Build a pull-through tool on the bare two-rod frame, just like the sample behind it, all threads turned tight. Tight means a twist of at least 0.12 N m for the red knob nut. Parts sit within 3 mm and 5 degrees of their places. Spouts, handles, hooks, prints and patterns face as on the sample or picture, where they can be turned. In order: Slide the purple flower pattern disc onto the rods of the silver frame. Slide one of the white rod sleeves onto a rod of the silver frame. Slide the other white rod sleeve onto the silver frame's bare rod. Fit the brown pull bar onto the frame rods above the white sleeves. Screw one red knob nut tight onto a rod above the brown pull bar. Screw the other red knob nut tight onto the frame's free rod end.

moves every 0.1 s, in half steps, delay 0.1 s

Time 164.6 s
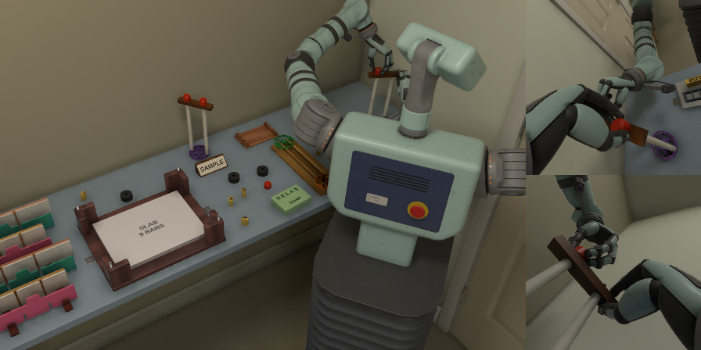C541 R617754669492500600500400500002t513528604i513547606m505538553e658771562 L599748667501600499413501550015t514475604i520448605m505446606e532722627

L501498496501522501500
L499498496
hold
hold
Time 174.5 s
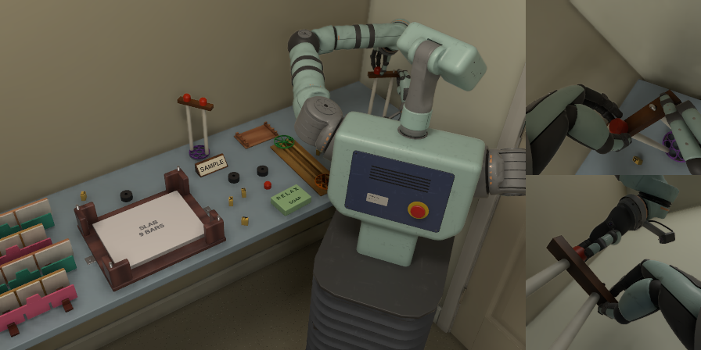C541 R617754669492500600500400500002t513528604i513547606m505538553e658771562 L599748667499600501530501405023t513479604i520444605m506443605e534705626

Lt500496500i500504500m500505500
L500496497499502499500t500496500i500503500m499500500
L500496497499510499500t500494498i499502499m499504498
L500498497500532500500t502479492i498509497m499511495
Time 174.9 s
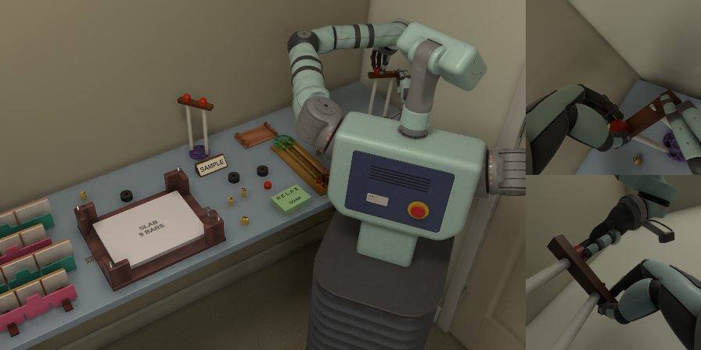C541 R617754669492500600500400500002t513528604i513547606m505538553e658771562 L599748667500600500529500404017t513476605i520448605m505445606e533705626

L499498499501556501500t503468484i498515493m499518491
L499496499501566499500t503467483i498516493m499519491
L499496499501568499500t503467483i498516493
L499496499500570500500t502469483i497514494m503520490
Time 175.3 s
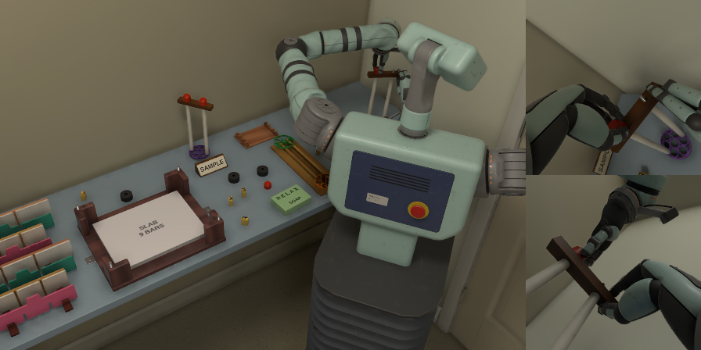C541 R616754669492500600500400500002t513528604i513547606m505538553e658771562 L599748667500600500488500401008t516470603i520452603m499447604e525710626

L500494497500566500500t499473486i497513495
L501494499501540499500t496477489i497511496m505516493
Lt494482491i498510496m505514493
L501496496500502500500t492488495i498506498m505512495
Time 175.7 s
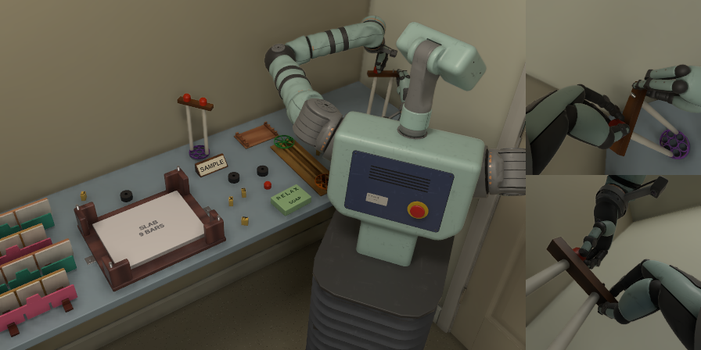C541 R616754669492500600500400500002t513528604i513547606m505538553e658771562 L599748668500600501453501412007t518469603i520451604m500447605e518715624

Lt491495498i499502499m504508496
Lt494497499i499500500m503507497
L501498499499498499500t500497499m500504498
L501498499497496500500t505498499i500499500m498502499
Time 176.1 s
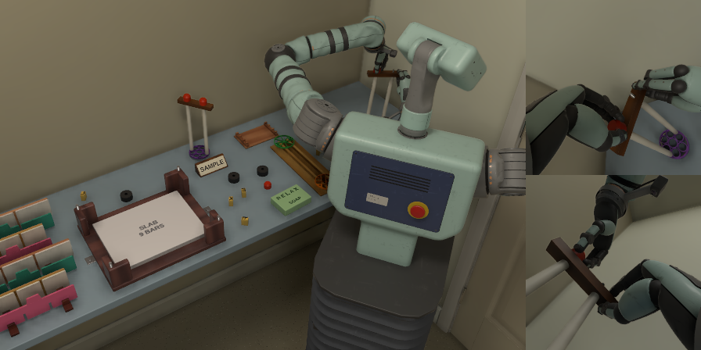C541 R616754669492500600500400500002t513528604i513547606m505538553e658771562 L599748667500600501453501412012t511473604i520452604m505444606e517715624

L500498497499470501500t504499499i501498500m498501499
L500498497500430500500t503500500i501497500m499500500
L503496497500406500500t501502500i500497500m500499500
L503496497501400501500t501503500i500496500m500498500
